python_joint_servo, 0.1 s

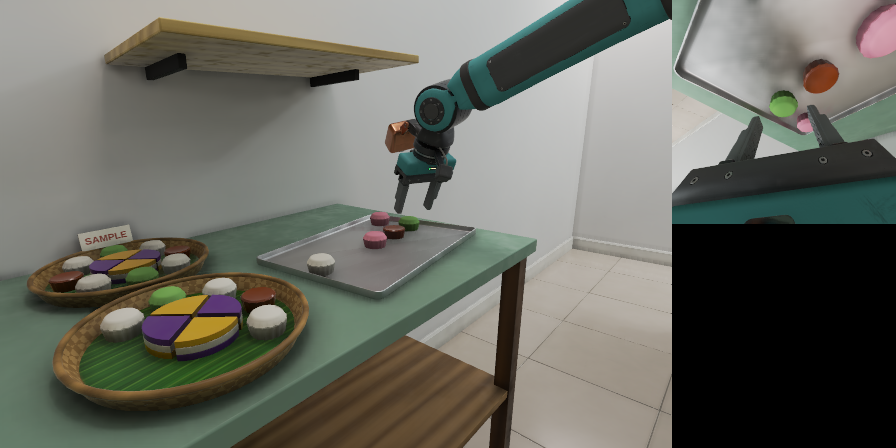R joints -5 -3 116 -13 44 29, 691 22 64, 41 -12 -90, 29 96 0, 63. Camera 144 638 241, 78 -57 -25, -60 -80 -4
arm.servo_j([-0.091, -0.053, 2.017, -0.231, 0.770, 0.515])
arm.gripper.move(0.063)

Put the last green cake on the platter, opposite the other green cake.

arm.servo_j([-0.091, -0.050, 2.019, -0.232, 0.765, 0.516])
